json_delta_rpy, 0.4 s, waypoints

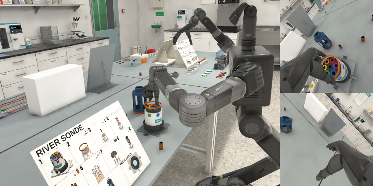R 381 -440 386, 0 0 -100, 100 0 0, 96, tips 15 -12 123, 21 106 124, 4 106 125, -13 107 122, -28 104 102. L 467 132 151, 1 -1 -100, -57 82 -1, 63, tips 15 6 125, 15 -99 126, 6 -45 63, -10 -42 56, -22 -42 51. Base. Camera 199 1235 626, 28 -90 -34, -96 -28 -3

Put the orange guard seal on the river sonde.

{"right": {"position": {"x": 0.2, "y": 0.0, "z": -0.1}, "rotation": {"roll": -0.1, "pitch": 0.0, "yaw": 0.0}}, "left": {"position": {"x": -0.7, "y": -0.7, "z": -10.9}, "grip": 0.50, "thumb": {"thumb_x": 0.1, "thumb_y": -7.4, "thumb_z": 2.2}, "index": {"index_x": 0.1, "index_y": 7.1, "index_z": 1.6}, "middle": {"middle_x": 0.0, "middle_y": 0.0, "middle_z": -0.1}, "ring": {"ring_x": -0.1, "ring_y": -0.2, "ring_z": -0.1}, "little": {"little_x": 0.5, "little_y": 0.4, "little_z": 0.3}}, "base": {"forward": 0.0, "left": -0.1, "turn_left": 0.0}}
